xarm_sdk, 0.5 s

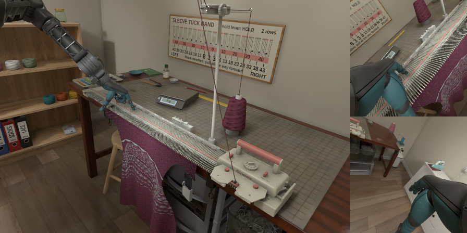R 369 -543 1006, 0 0 -100, 100 0 0, 96, tips 15 -12 123, 21 106 124, 4 106 125, -13 107 122. L 361 505 799, 1 0 -100, -89 -46 -1, 89, tips 13 31 114, 21 -107 124, 5 -40 64, -10 -38 59. Base. Camera 642 -410 1224, -3 90 -43, 100 6 6
right.set_servo_cartesian([368.7, -542.8, 1006.2, -180.0, 0.0, 90.0])
right.set_gripper_position(850)
right.move_thumb(14.9, -12.0, 123.1)
right.move_index(21.1, 105.6, 124.2)
right.move_middle(3.9, 106.3, 125.3)
right.move_ring(-12.6, 106.7, 121.6)
left.set_servo_cartesian([360.8, 505.1, 798.9, -179.5, -0.3, -62.8])
left.set_gripper_position(790)
left.move_thumb(13.0, 30.6, 114.0)
left.move_index(20.6, -107.3, 123.6)
left.move_middle(5.3, -39.9, 64.1)
left.move_ring(-10.3, -37.8, 58.9)
base.move(0.0, 0.0, 0.0)

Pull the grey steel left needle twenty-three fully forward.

right.set_servo_cartesian([368.8, -542.9, 1006.3, -180.0, 0.0, 90.0])
left.set_servo_cartesian([383.3, 493.1, 809.5, -179.9, -0.2, -62.8])
left.set_gripper_position(783)
left.move_thumb(13.1, 30.5, 114.1)
left.move_index(21.1, -105.7, 124.2)
left.move_middle(5.3, -39.1, 64.9)
left.move_ring(-10.4, -37.9, 58.9)
base.move(-0.1, -0.2, 0.0)
